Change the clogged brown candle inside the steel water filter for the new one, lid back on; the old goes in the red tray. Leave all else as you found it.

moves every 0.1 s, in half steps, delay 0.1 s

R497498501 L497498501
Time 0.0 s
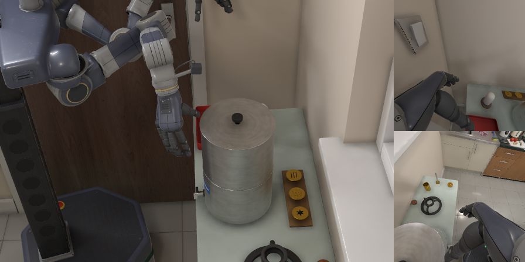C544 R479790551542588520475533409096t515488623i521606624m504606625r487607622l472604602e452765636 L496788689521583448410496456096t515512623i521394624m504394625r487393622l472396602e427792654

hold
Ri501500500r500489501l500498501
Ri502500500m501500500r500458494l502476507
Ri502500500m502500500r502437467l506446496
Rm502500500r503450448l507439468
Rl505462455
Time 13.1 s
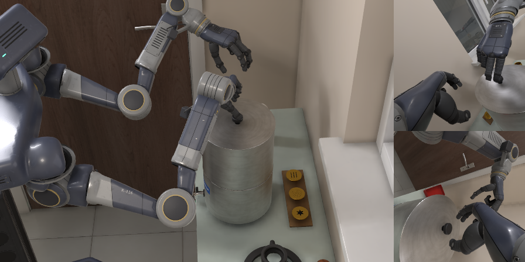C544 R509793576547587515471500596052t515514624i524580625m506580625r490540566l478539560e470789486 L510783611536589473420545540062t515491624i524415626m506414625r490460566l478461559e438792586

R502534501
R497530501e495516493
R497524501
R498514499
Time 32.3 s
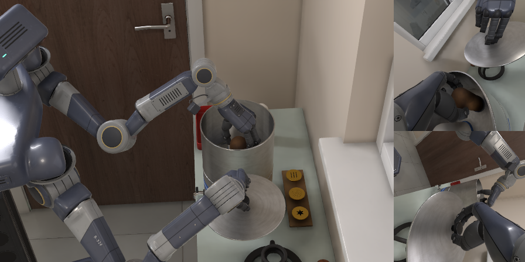C544 R511814511547587517466500594023t515526624i524564625m506566624r490543556l478541551e444812452 L511815564500600500412500547042t514483625i524425626m506426625r490460566l479461560e424803562

L496500500500404500500t503480495i498509498m500507497r500500497l500500497
L496498500500396500500t505467490i498516496m499513495
L496498500501396498500t505466489i498518496m499515495r500500497l500500497
L497498501503396499500t505464488i498522495m500519494r500500497l501500498
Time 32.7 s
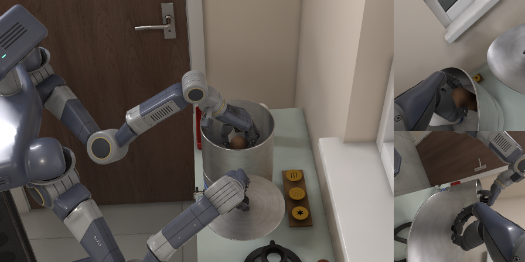C544 R511814511547586517466500594023t515526624i524564625m506566624r490543556l478541551e444812452 L511816564500600499402499478040t514480624i524424625m506426625r490460564l479460557e419805555

L497496501503396499500r500500497l501499498
L497496501501400498500t505466489i497521495m500517494l500500498
L497496501501416498500t502483497i498510499m499508498r500500499l500500499
L497496501501438498500t501500500i500499500m499500500r500500502l500501501
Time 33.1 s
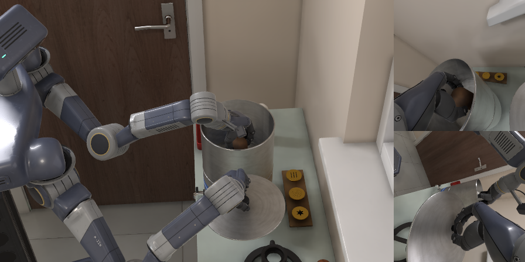C544 R511814511547587517466500594023t515526624i524564625m506566624r490543556l478541551e444812452 L511816564500600500443500418039t514480624i524425625m506426625r490460561l479460554e424793556

L496496503501468498500t500501500i500498500m500498500r500500502
L496498503500496500500t501502500i500497500m500497500
L497498501499528502500t501503500i500496500m500496500
L497498501500560500500t501507500i500494500m500493500r500500501l500500501e469552478
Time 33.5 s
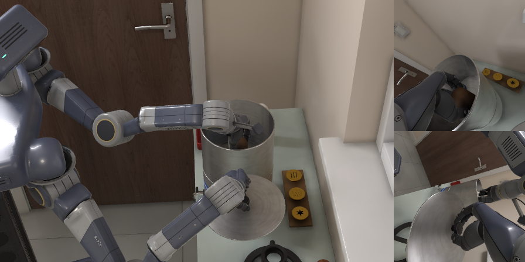C544 R511814511547587517466500594023t515526624i524564625m506566624r490543556l478541551e444812452 L511815564500600500457500410045t513483624i524422626m506423625r490461562l479461556e425792557

L495498502500582500500t501506500i500497500r500500502l500500502
L494500504500592500500m500497500
L496500503500596500500t501501500i499500500r500500502l500500502
L496500503500598500500
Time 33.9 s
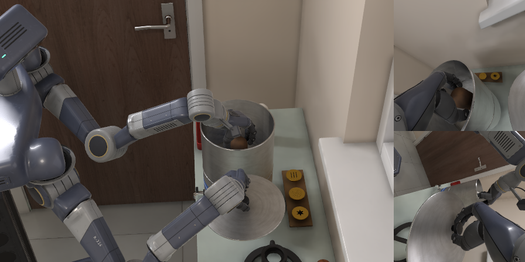C544 R511814511547586517466500594023t515526624i524564625m506566624r490543556l478541551e444811452 L511816564500600499412500452056t515489624i524418626m506417625r490461564l479461557e419803554

L496500503502598501500r500499501l500500502
L496498503500598500500r500499501
L496498503500594500500
L496498503500584500500e534474530
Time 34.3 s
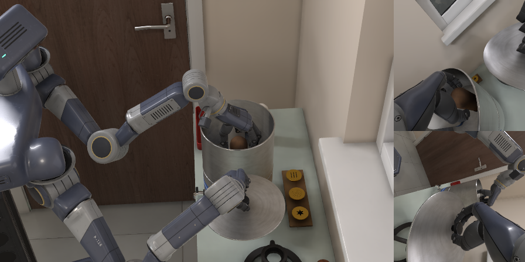C544 R511814511547587517466500594023t515526624i524564625m506566624r490543556l478541551e444811452 L511816564500600500403500523056t515489624i523418626m506417625r490460566l478461559e423804560

L497498501498558499500t500492500i500507500m500507500
L497496501498514499500t500488500i500511500m500512500
L496498503500468500500t500488500i500512500m501512500
L496498500500430500500t500493499i500504499m500503499
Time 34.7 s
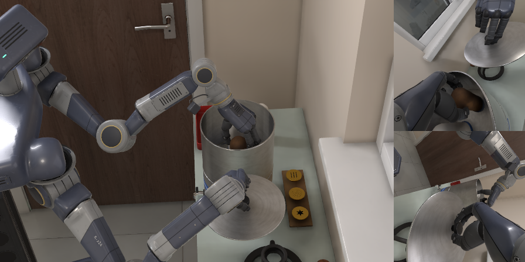C544 R511814511547587517466500594023t515526624i524564625m506566624r490543556l478541551e444812452 L511815564500600500412500548042t515482625i524426626m506424626r490460566l478461560e425802561

L496500500500408500500t502479495i499507498m500509497r500500497l501500498
L496500500501398498500t504466489i498514496m499515494
L496498500503396499500t504465489i498516496m500517494l501500497e484490474
L498498499502396501500t504464488i498519495m500520493r500500497
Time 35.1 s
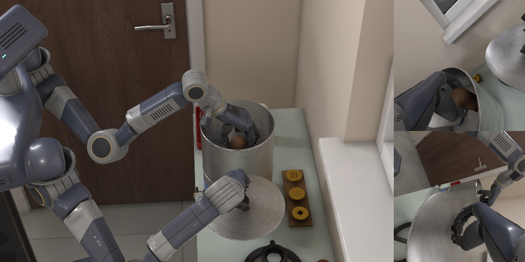C544 R511814511547586517466500594023t515526624i524564625m506566624r490543556l478541551e444812452 L511816564500600500402500482039t515480624i523426625m506424625r491460563l479461558e419804555

L498498499501396498500l501500497
L497498501501400498500r500500497
L497496501501412498500t503479495i499510498m499512497r500500499l500500499
L497496501503434499500t500498500i500501500m500501500r500500501l500500501
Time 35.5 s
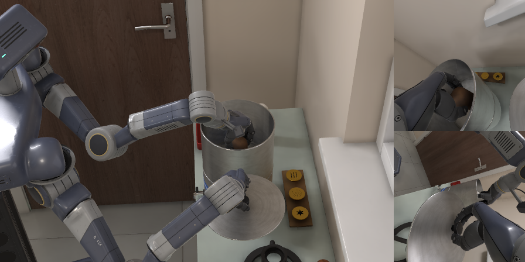C544 R511814511547587517466500594023t515526624i524564625m506566624r490543556l478541551e444812452 L511816564500600499440499420039t514480624i524427625m506424625r491460560l480461555e424794556

L496496503503458499500t500501500i500499500m500499500
L496496503501480498500t500502500i500497500m500498500
Lt501503500i500496500m500497500r500500501l500500501
Lt501508500i500493500m500493500r500500501l500500501
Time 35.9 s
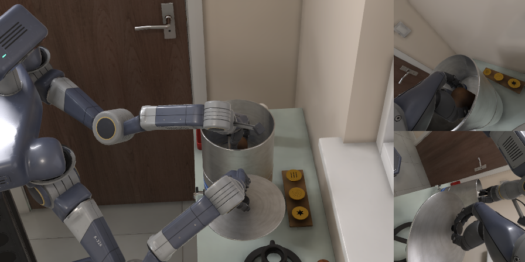C544 R511814511547587517466500594023t515526624i524564625m506566624r490543556l478541551e444812452 L511815564501600500463501407045t513483624i524424625m506422626r491460562l479461556e427787558

Lr500500502l500500502
Lt501504500m500498500
Lr499500502l500500502
L496500503500504500500r499500502l500500502
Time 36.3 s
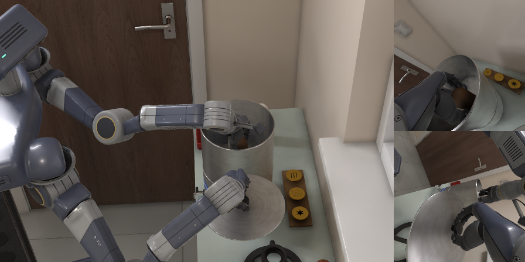C544 R511814511547587517466500594023t515526624i524564625m506566624r490543556l478541551e444811452 L511815564501600501463501407057t515489625i524418625m506417626r491460564l479461558e427787558

L495500502499510502500
L496500500499526502500r500500501
L497498501500554500500
L496498503500576500500e463562480
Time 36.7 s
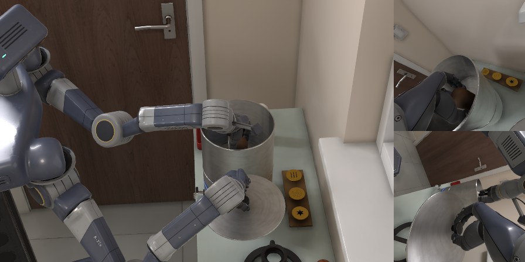C544 R511814511547587517466500594023t515526624i524564625m506566624r490543556l478541551e444811452 L511815564500600500449500414056t515489625i524418625m506417626r490460565l479461560e424794556

Rt499515496m499491497 L495498502500590500500
L495500502500596500500
L496500503500598500500
L498498504500598500500
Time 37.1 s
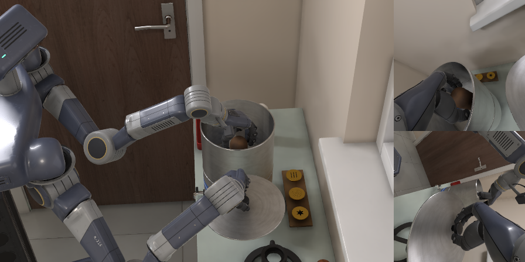C544 R511814511547586517466500594023t515527624i524564625m505566624r490543556l478541551e444811452 L511816564500600500406500465056t515489625i524418625m506417626r490460566l479461560e419804554

L498498504500598500500
L496500503500596500500e529484528
L495498502500588500500
L496496500498566499500t500494500i500506500m500506500
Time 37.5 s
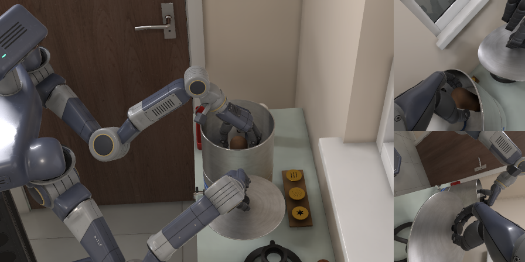C544 R511814511547587517466500594023t515527624i524564625m505566624r490543556l478541551e444811452 L511816564500600500407500535056t515489625i524418625m506417626r490460566l479461560e424802560

L497498501498522499500t500488500i500512500m500512500
L497498501500476500500t500488500i500512500m500512500
L496498500502436501500t500496499i500501499m500502499
L496500500500410500500t502482496i499506498m500506497r500499498l500500498e467516463
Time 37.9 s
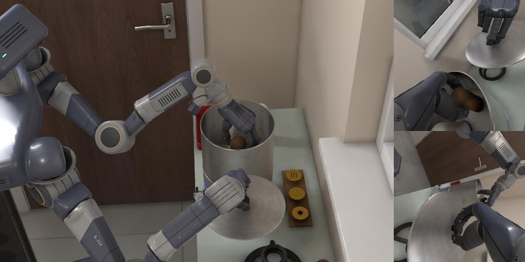C544 R511814511547587517466500594023t515527624i524564625m505566624r490543556l478541551e443811452 L511815564500600500408500540043t515484625i524425626m506425626r490460566l479461560e423803559

L496500500500400500500t504468491i498513497m500513495r500500497
L496498500501396498500t504465489i498517496m500516494r500500497l501500497
L497498501501396498500t504464489i498520496m499519494r500500497
L497496501501396498500r500500497l501499498
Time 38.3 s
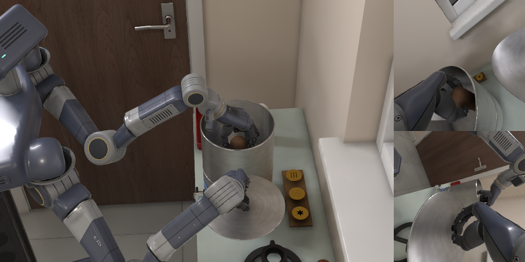C544 R511814511547587517466500594023t515527624i524564625m505566624r490543556l478541551e444812452 L511816564500600500406500467041t515481624i524425625m507425625r490460563l479461557e419803554

L499496502503398499500r500500497l501499498
L497496501503408499500t503476494i499513497m500513496r500500499l500500499
L496496503501430498500t501494499i500503499m500503499r500500501l500501501
L496496503500456500500t500501500i500498500m500499500
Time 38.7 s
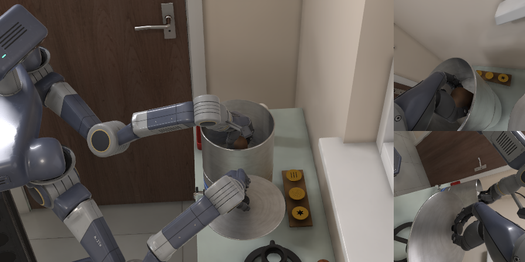C544 R511814511547587517466500594023t515527624i524564625m505566624r490543556l478541551e444812452 L511816564500600500450500414041t514482624i524425625m506425625r490460560l479460555e425791556

L496496503500486500500t500502500i500497500m500497500
L496498503500516500500t501502500i500496500m500496500
L496498500500550500500t501505500i500495500m500495500r500500501l500500501e471546477
L495500502500574500500t501506500i500496500m500496500r500500502l500500502
